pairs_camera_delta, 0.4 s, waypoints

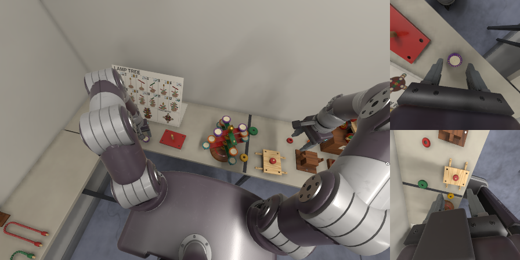R 433 47 666, 0 50 86, 20 85 -49, 56. L -287 31 912, 0 50 86, -96 24 -14, 56. Base. Camera 863, 0 -50 -86

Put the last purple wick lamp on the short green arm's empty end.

R: position x=+0 y=+0 z=+0 | L: position x=+0 y=+22 z=+37 | base forward=+0 left=+0 turn_left=+0.0
